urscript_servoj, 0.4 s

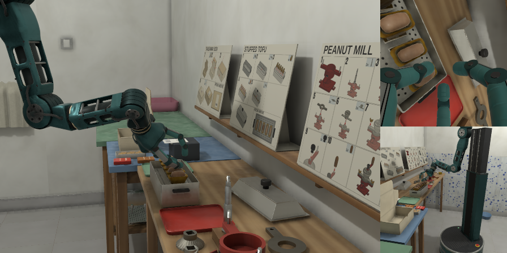R joints 63 6 97 43 -102 19, 395 -309 935, 67 -33 -66, -9 -92 37, 31, tips 0 -24 153, 20 12 152, -20 12 153. Torso joints 788. Base. Camera -483 -1101 1259, 75 64 -19, 65 -76 0
servoj([1.0946, 0.1121, 1.6939, 0.7444, -1.7877, 0.3262])
rq_move(202)
set_thumb([0.000, -0.024, 0.153])
set_index([0.020, 0.012, 0.152])
set_middle([-0.020, 0.012, 0.153])
set_torso([0.788])
set_base([0.000, 0.000, 0.0000])

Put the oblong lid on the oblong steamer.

servoj([1.0858, 0.1567, 1.6412, 0.7428, -1.7707, 0.3333])
rq_move(201)
set_base([0.000, 0.000, 0.0001])
